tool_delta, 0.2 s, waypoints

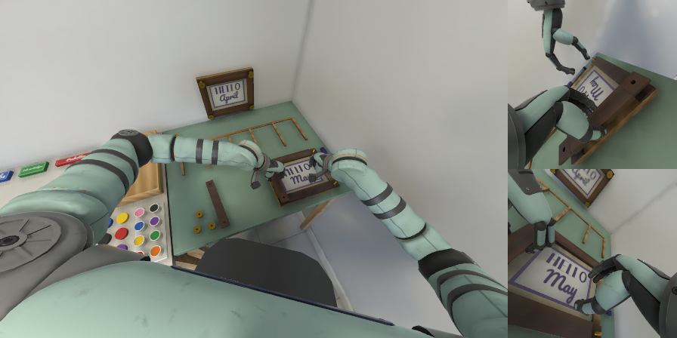R 211 527 325, 0 100 0, -3 0 100, 44, tips 13 11 104, 18 67 105, 3 68 106. L 73 568 322, 3 100 2, -95 3 -32, 27, tips 13 -20 104, 18 -59 105, 3 -60 105. Base. Head 12 53. Camera 615, -1 84 54, 100 2 0

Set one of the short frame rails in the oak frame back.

R500500500500500500501t500500500i500500500m500500500 L500500505500499500485t502484496i500510498m501504499 B500500500
